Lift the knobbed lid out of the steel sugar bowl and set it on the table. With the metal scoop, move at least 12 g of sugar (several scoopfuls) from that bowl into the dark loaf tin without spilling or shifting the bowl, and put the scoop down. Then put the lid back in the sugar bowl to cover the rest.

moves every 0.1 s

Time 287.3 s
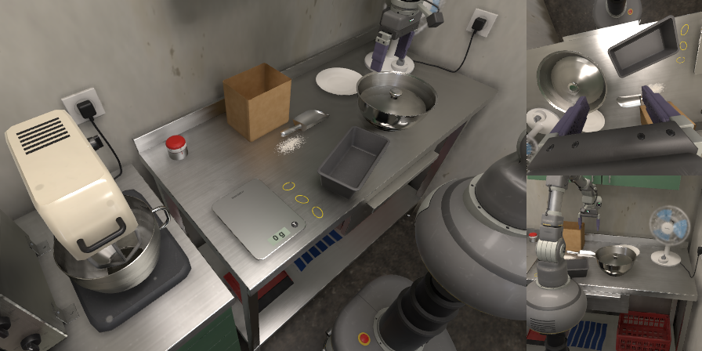C549 R580609444500600500423500436094e609506378

R500500500500500500472
R504503504500497500500
R509507510500493500500
R517513518500488500500
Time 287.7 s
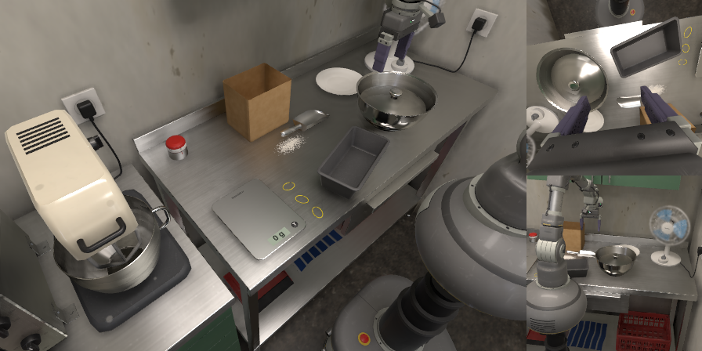C549 R582610447500600500427500432079e609507379

R523518525500484500500
R526522529500482500500
R527523530500481500500
R528523531501480500500
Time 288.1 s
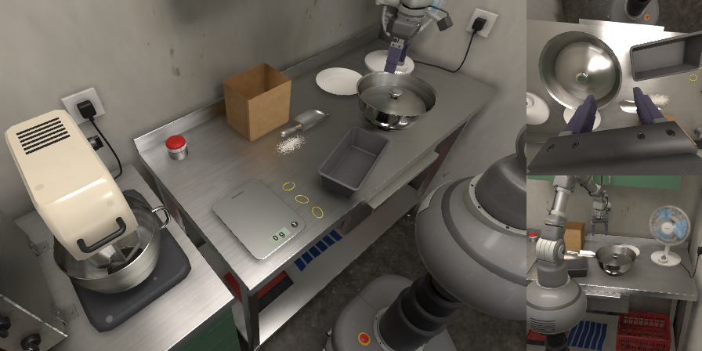C549 R591618457500600499445499417066e609511389

R528523531501480500500
R528523531501480500500
R528523530500480500500
R526521528500481500500
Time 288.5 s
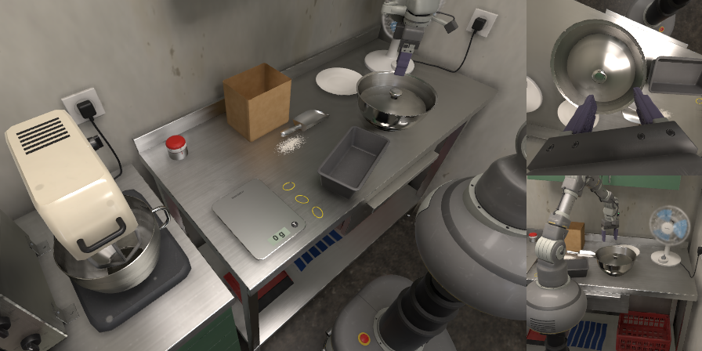C549 R601627469500600499468500405066e612517401

R524519526500483500500
R517514519501488500500
R510508510501493500500
hold
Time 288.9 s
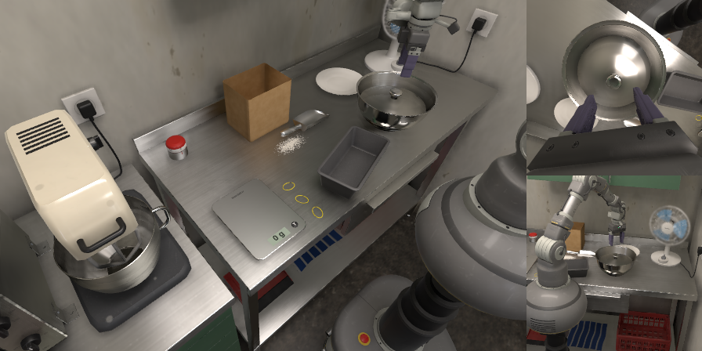C549 R607632475500600500482500402066e616522408

R501500500
hold
hold
R500499500
R500499500500500500497
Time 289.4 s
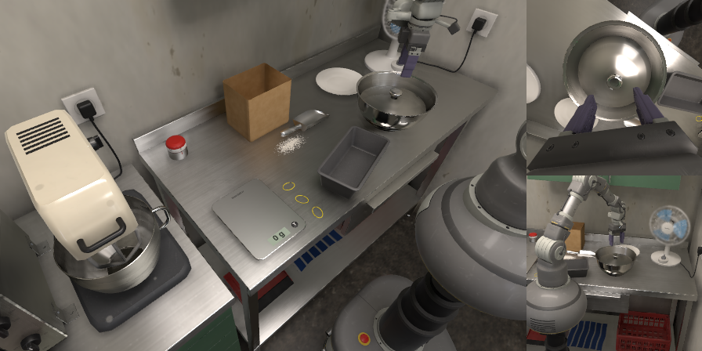C549 R607632475500600500482500402066e616522408

R500506500500500500497
R500516500
R499528500
R499536500
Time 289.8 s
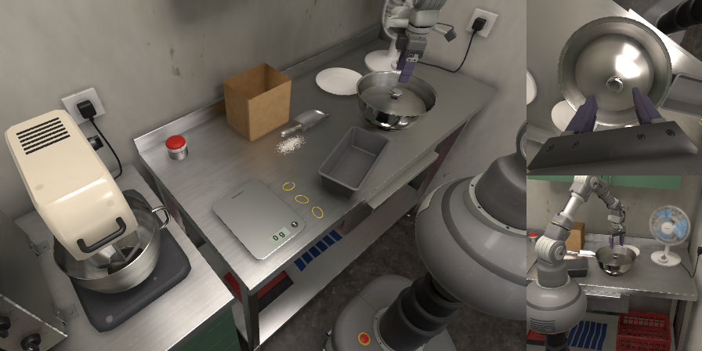C549 R607639476500600500482500402063e616525411

R500539500
R500537500
R500532500
R500526500
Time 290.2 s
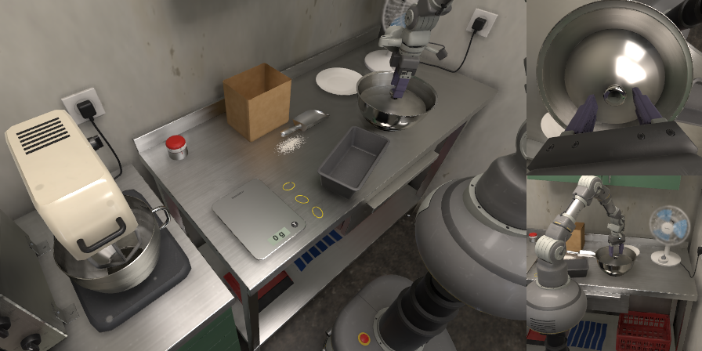C549 R607652476500600500482500402063e615532417

R500517500
R500509500
hold
hold
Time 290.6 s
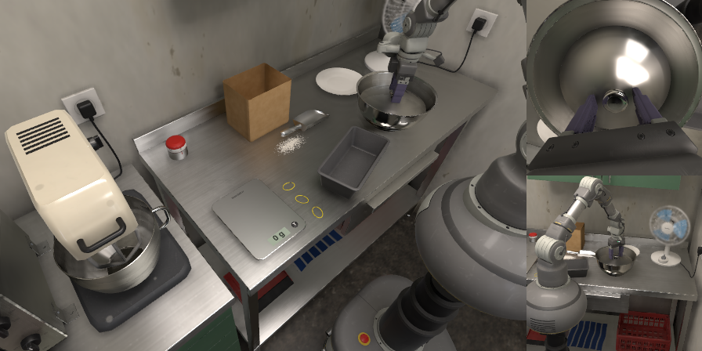C549 R607656476500600500482500402063e614534419

hold
R500500499500500500460
R500500499500500500460
R500500499500500500460
R500499500
R501499500500500500460
R501499500500500500460
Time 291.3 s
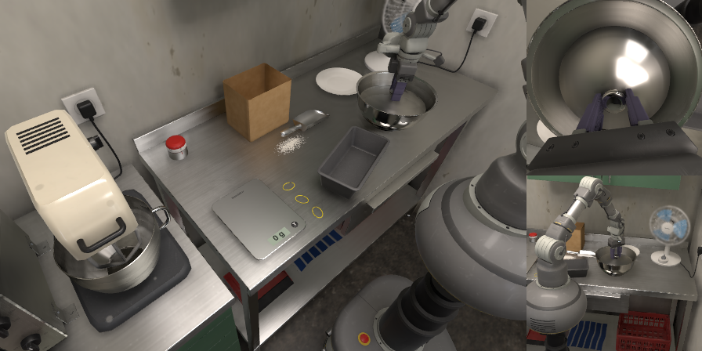C549 R607656476500600500482500402040e614534419

R500497500
R500486500
R501472500
R502456500
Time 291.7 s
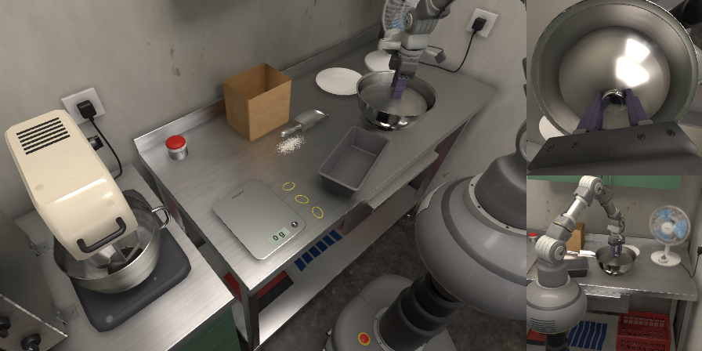C549 R607651476500600500482500402040e615532417

R507449503
R522456513
R538470523
R550485531
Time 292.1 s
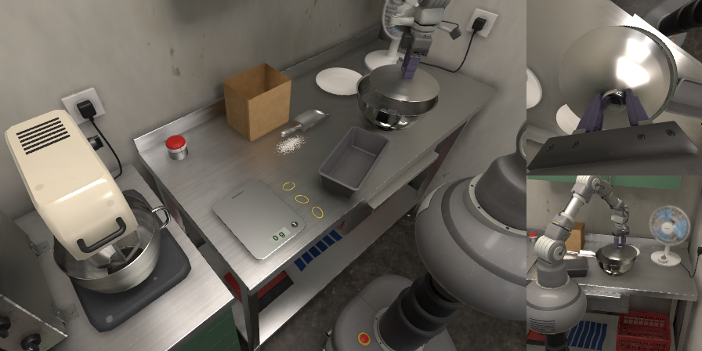C549 R614636480500600500482500402040e619526413

R555494534
R556498534
R557499534
R557500534
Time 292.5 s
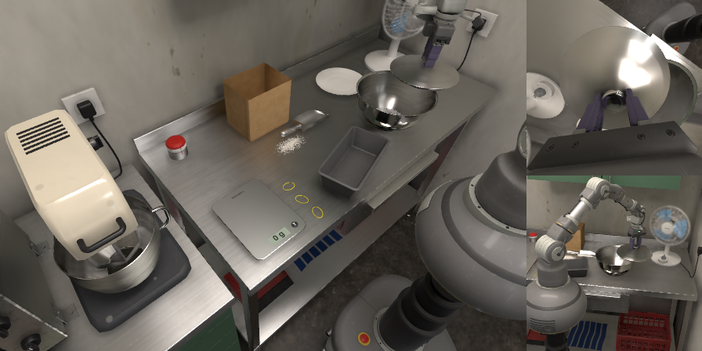C549 R634634493500600499482499402040e630534420

R557500535501500500500
R557501535
R553505533
R542521525
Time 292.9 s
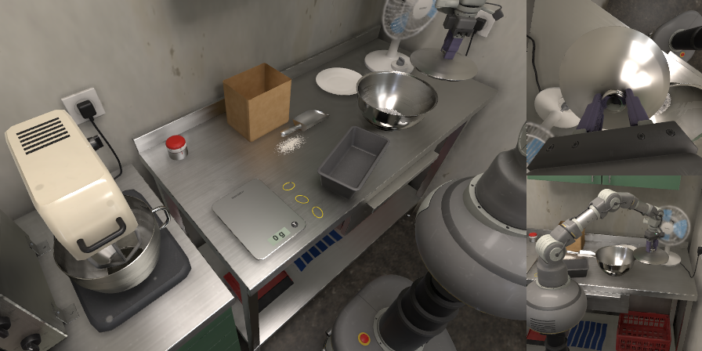C549 R655635506500600499482499402040e641548428

R527538517
R513552508
R504557503
R500558500
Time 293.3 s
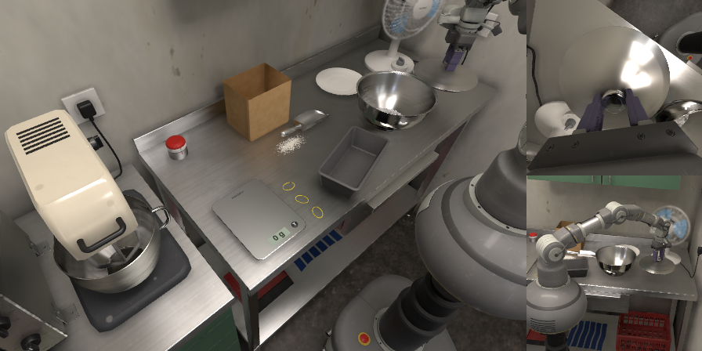C549 R662652511500600500483500402040e645563434

R499554499
R499543499
R499530499
R499518499
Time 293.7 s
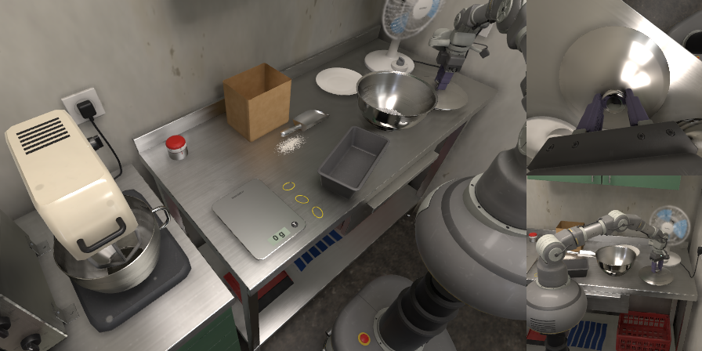C549 R662669511500600500482500402040e646573436

R499511499
R499505500
hold
hold
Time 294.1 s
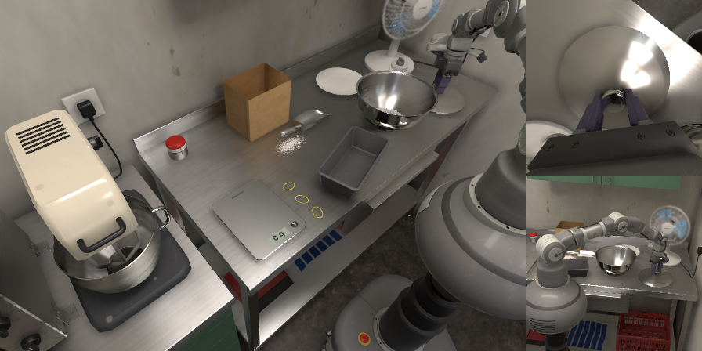C549 R662672511500600500482500402040e646575437

hold
R500500499500500500514
hold
hold
hold
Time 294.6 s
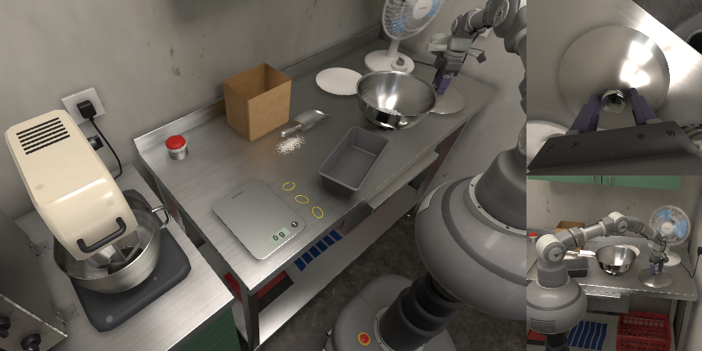C549 R662672510500600500482501402054e646575437

R500497500
R500488500
R499475499
R496460498500498500500e492470495
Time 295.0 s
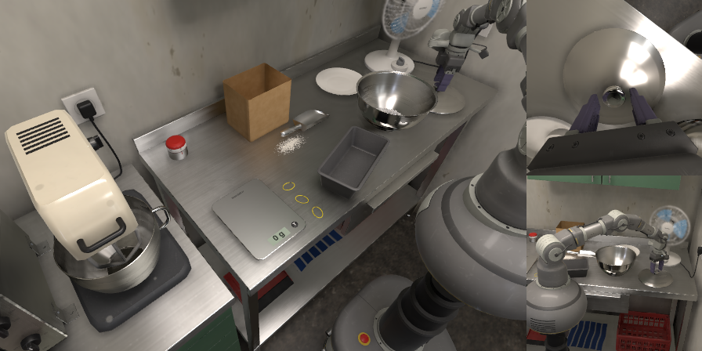C549 R662667510500600500483500402054e646572436

R490450496500496499500e488460492
R481447493501494498500
R471452490501493497500
R459465485501492497500
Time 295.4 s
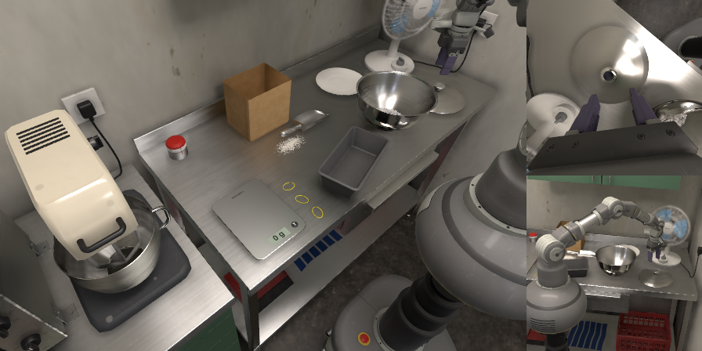C549 R654649508503600502490503401054e640556432

R449478482501491497500
R443490480501491497500
R442496480501491497500
R442499479501491497500
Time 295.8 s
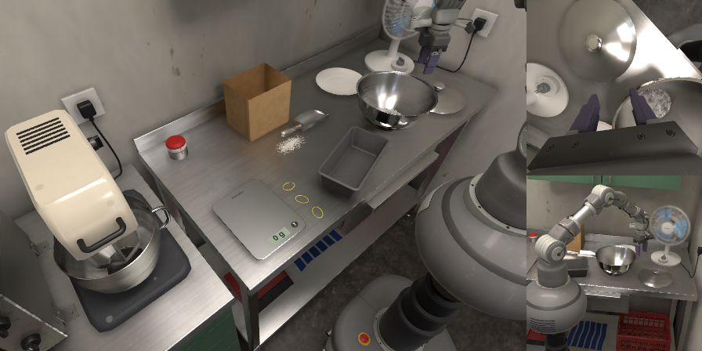C549 R634645500507600505502505400054e628543426

R442500479501491497500
R442499479501491497500
R442499480501491497500
R442500480501491497500
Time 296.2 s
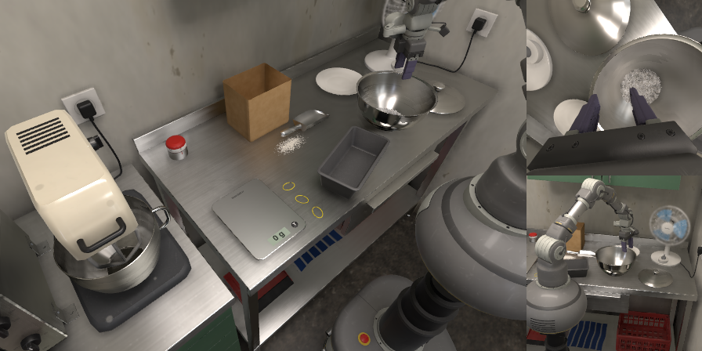C549 R613645493510599508514506401054e616536421

R442500480501491497500
R442500479501491497500
R441499480501491497500
R442499480501491497500
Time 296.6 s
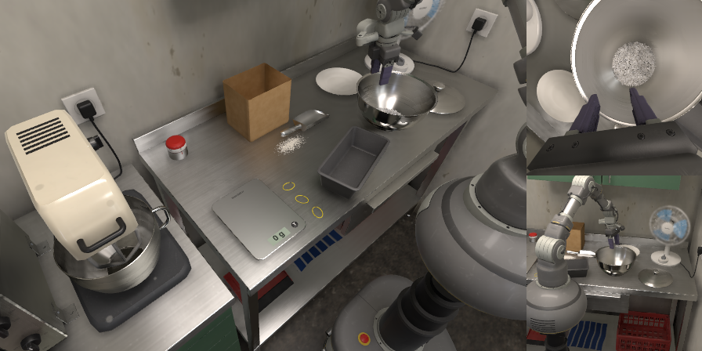C549 R591645485513599511525507404054e603534416

R442499480501492497500
R442500480502492497500
R442500479502491497500
R442500480502491497500
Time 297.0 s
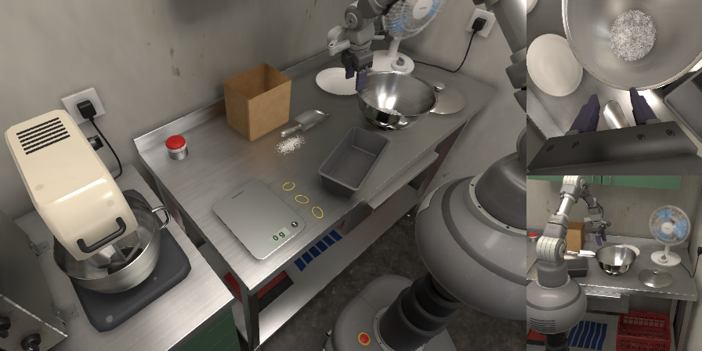C549 R569645477516598515536508407054e591534411

R442499480501491497500
R442499480501491497500e466509483
R442500480501491497500
R441501480502490496500
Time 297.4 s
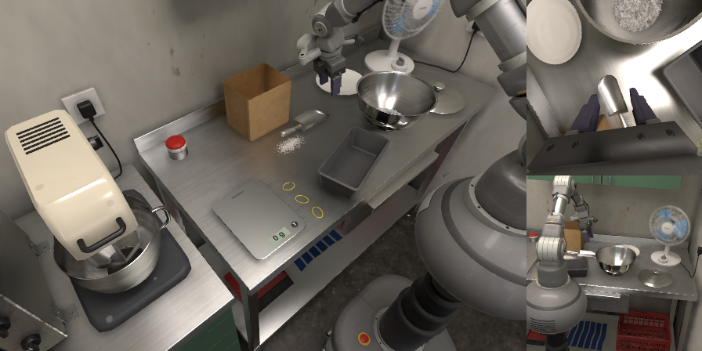C549 R548645469518597518547507412054e578537404

R444504481502489496500
R452510484502488496500
R463514488502489496500
R478512493502492498500
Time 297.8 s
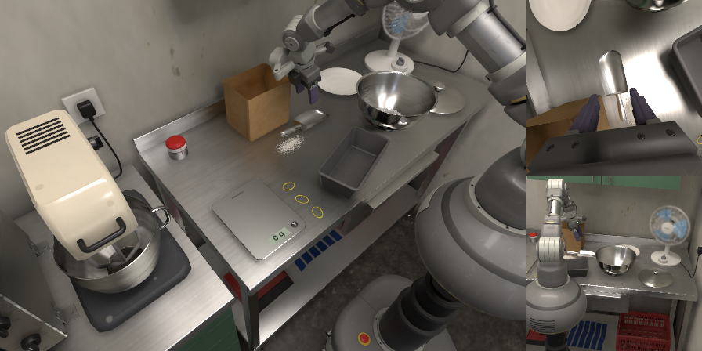C549 R531649464521595523560507420054e568544400

R489506496
R498501499500498500500
hold
R500500500500500500500
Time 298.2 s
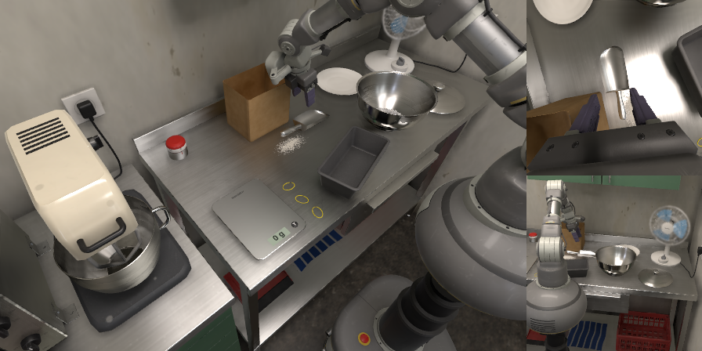C549 R530650463521595524562506422054e566545399

hold
hold
R497511497500499500474
R493524495
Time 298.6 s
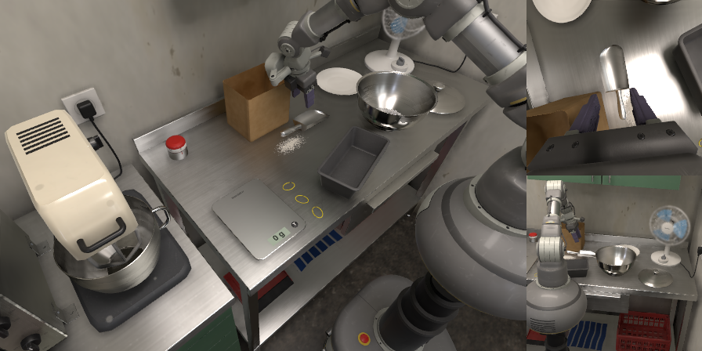C549 R529652462520595524562507422054e566546399

R489538492500498500500
R488542491
R490542492500498501500
R493539495
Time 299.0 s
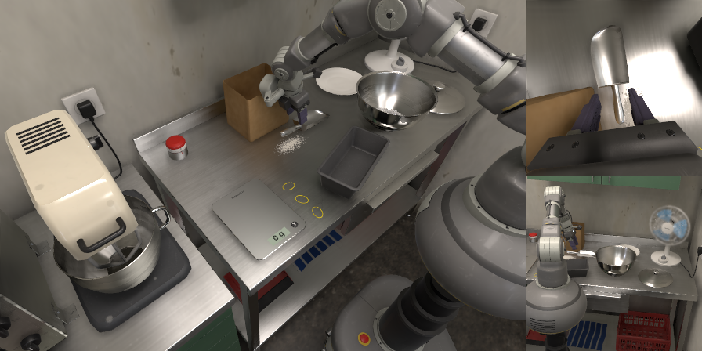C549 R525667460520595525563507423039e560555400

R497534499
R501529501
R503523502
R504518503
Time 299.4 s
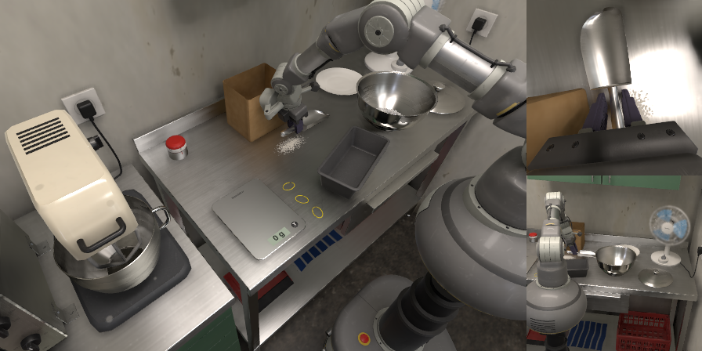C549 R525678460520595524564507423028e558563402

R504512503
R504508503
hold
R501501501
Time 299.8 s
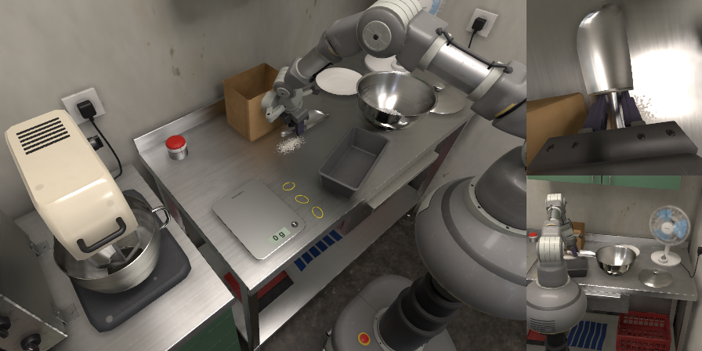C549 R526681461519595525564507423028e558566403

hold
hold
R500499500500500500472
hold
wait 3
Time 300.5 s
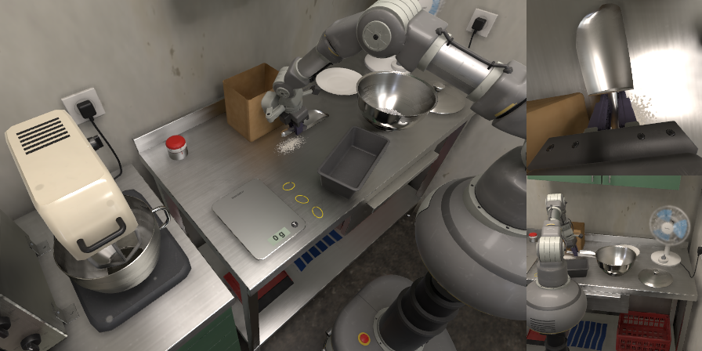C549 R526680461519595524564507423017e558566403

hold
R500494499
R500484499
R501471499500500501500
R503459498498501503500
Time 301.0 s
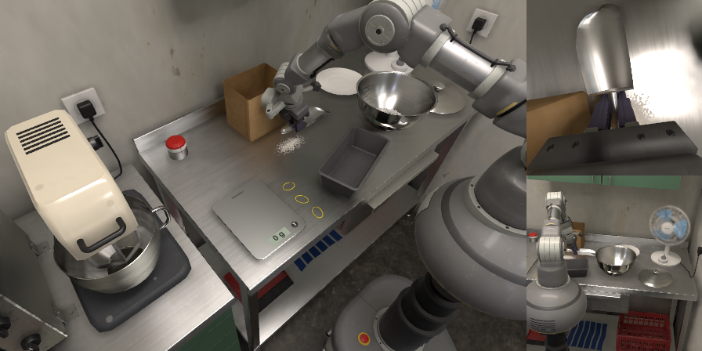C549 R526676461519595525564507423017e559562403

R507450499496502508500
R514446500492503513500
R520445502490504517500
R523445503489504518500
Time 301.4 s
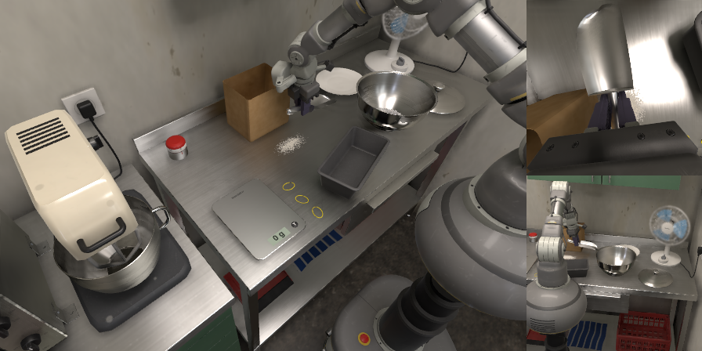C549 R530657461505598517560510421017e573544406

R525445503489504519500
R526446504489504519500
R528447505489504519500
R530449506489504519500
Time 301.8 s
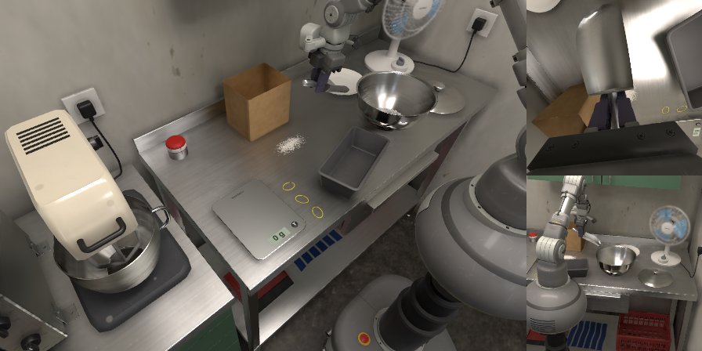C549 R539637462482598504553513416017e596530410

R533452506489504519500
R536456506489504520500
R539464506489504520500e557492501
R543474506489504520500
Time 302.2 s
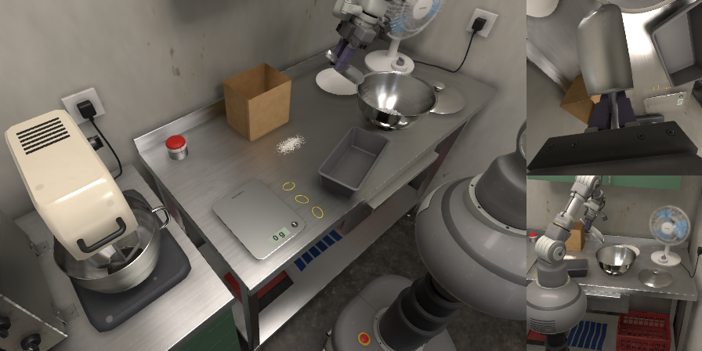C549 R552621465459591492545513412017e619524411

R546485506489504519500
R548493507489504519500
R548500507489504520500
R547504507489504520500
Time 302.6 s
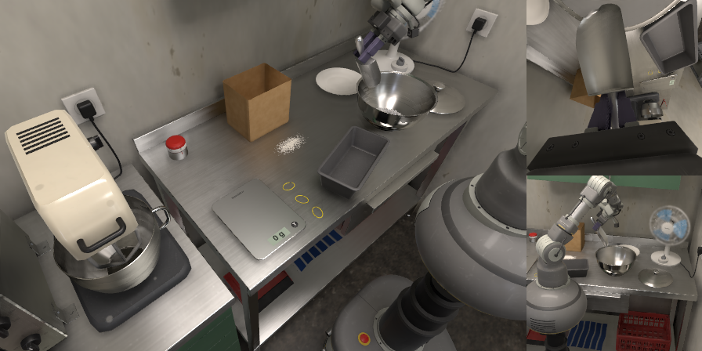C549 R569618467438577483538510408017e639528414

R546507507490504519500
R544509507491504517500
R533508505493503513500
R518505502
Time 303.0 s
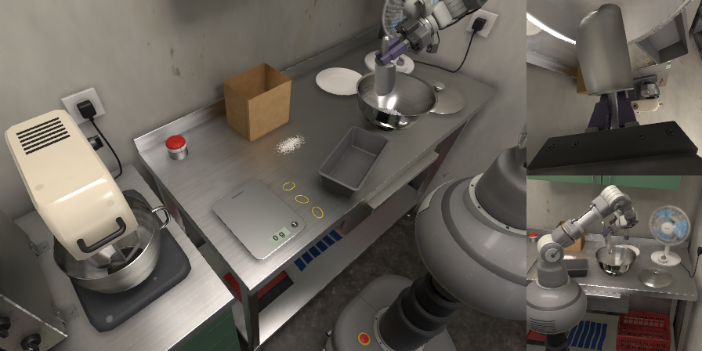C549 R585621470422559478531507405017e656538417

hold
R500500500500500500500
hold
hold
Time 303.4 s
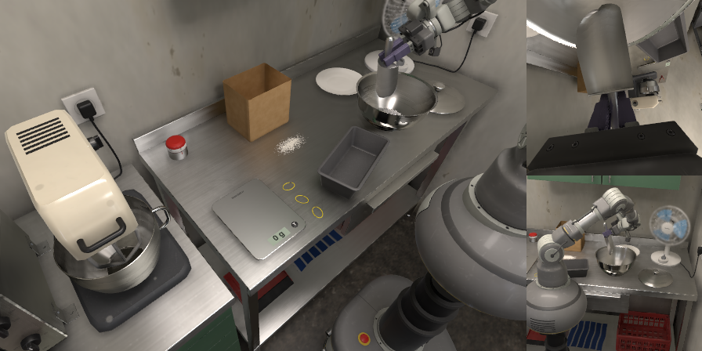C549 R586621470421557478531506405017e657540418

R501519500499499500500
R502539500498498500500
R504555502498498501500
R506555503498498501500
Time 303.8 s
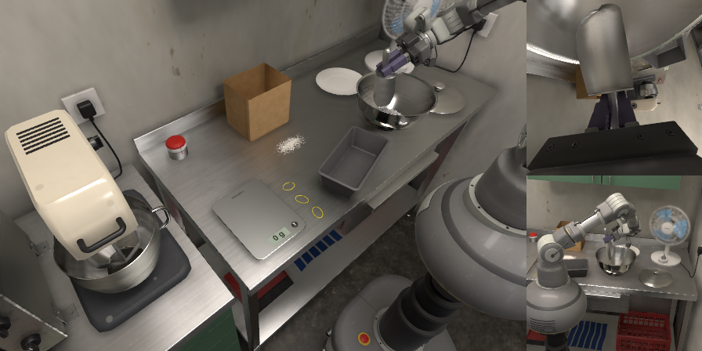C549 R587633471421556475533504406017e658548423

R511544505499499500500
R518529509
R526514514500500500500
R532505517499500502500
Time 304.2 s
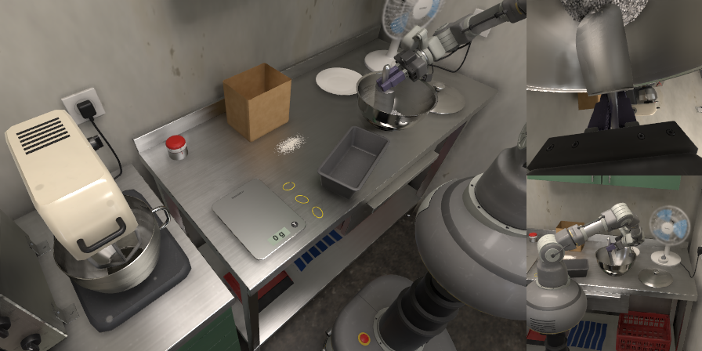C549 R593645474421555473534503406017e660559428

R534500519497500506500
R533498519495500510500
R532497518493500513500
R530498517492501514500
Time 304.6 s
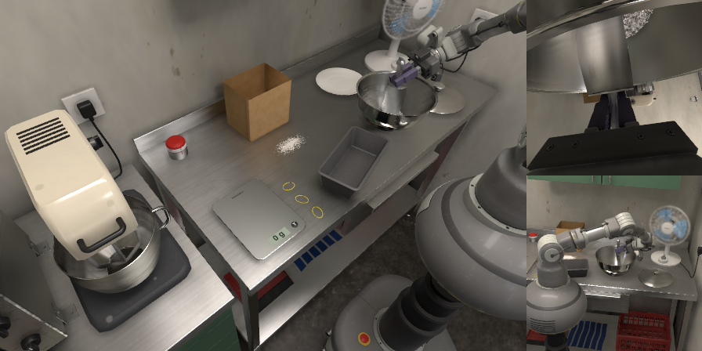C549 R605645481415544470534501406017e664571429

R523496512496501507500
R512495506501500499500
R498494499506500489500
R488497494509500484500
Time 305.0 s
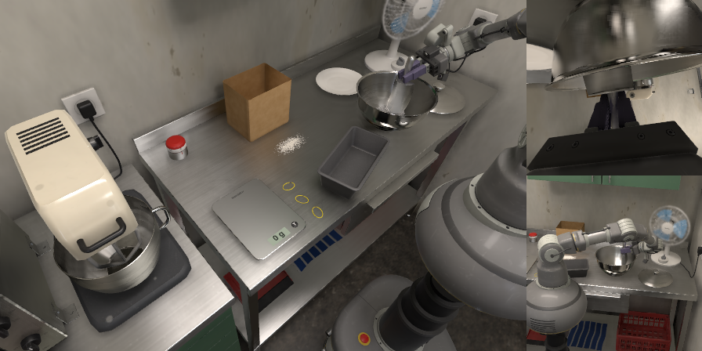C549 R611644484414542470533501406017e665574430

R483499491511500481500
R482502489511500480500
R483504489511500480500
R484506490511500480500
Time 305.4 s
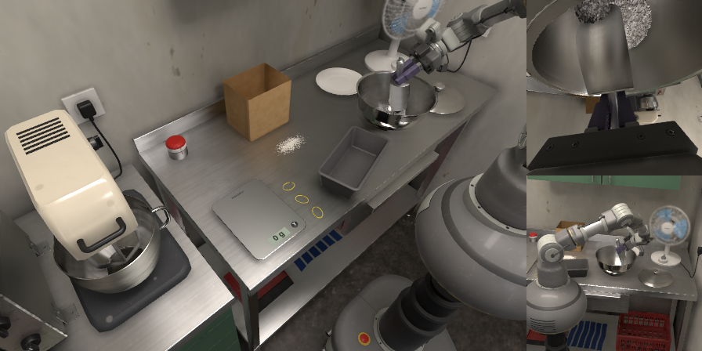C549 R604645480428565478534506406017e660556426

R484507491511499480500e468460492
R485508491511500480500
R486510492511500480500
R487511492511500480500
